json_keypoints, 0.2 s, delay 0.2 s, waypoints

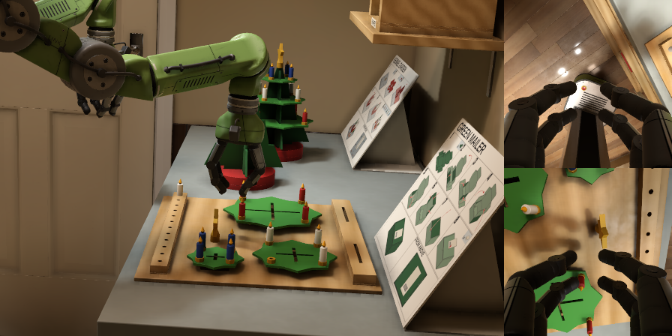R 556 -206 114, -4 3 -100, -78 62 5, 24, tips 18 -20 147, 18 20 147, -18 19 147, -18 -19 147. L 439 201 194, -1 1 -100, 35 -94 -1, 26, tips 18 21 146, 18 -21 147, -18 -21 147, -18 21 147. Base. Camera -269 -1545 578, 52 81 -26, 85 -53 6
{"right": {"points": [561.0, -208.9, 233.6, 573.0, -219.4, 112.7, 538.8, -192.2, 114.8], "thumb": [18.4, -19.8, 146.5], "index": [18.4, 20.0, 146.8], "middle": [-18.4, 19.4, 146.7], "ring": [-18.4, -19.4, 146.6]}, "left": {"points": [440.1, 199.7, 314.0, 447.4, 178.9, 193.8, 431.4, 222.2, 194.2], "thumb": [18.4, 21.1, 146.4], "index": [18.4, -21.0, 146.8], "middle": [-18.4, -20.9, 146.8], "ring": [-18.4, 21.0, 146.8]}, "base": [0.0, 0.0, 0.000]}

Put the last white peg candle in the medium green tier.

{"right": {"points": [559.2, -113.6, 223.7, 573.9, -124.4, 103.0, 537.7, -98.5, 104.5], "thumb": [18.4, -20.6, 146.8], "index": [18.4, 20.2, 146.9], "middle": [-18.4, 19.1, 146.8], "ring": [-18.4, -20.1, 146.5]}, "left": {"points": [440.6, 200.4, 314.7, 447.9, 179.1, 194.7, 432.5, 221.9, 194.8], "thumb": [18.4, 20.5, 146.8], "index": [18.4, -21.3, 146.9], "middle": [-18.4, -21.3, 146.9], "ring": [-18.4, 21.3, 146.9]}, "base": [0.2, -0.2, 0.000]}
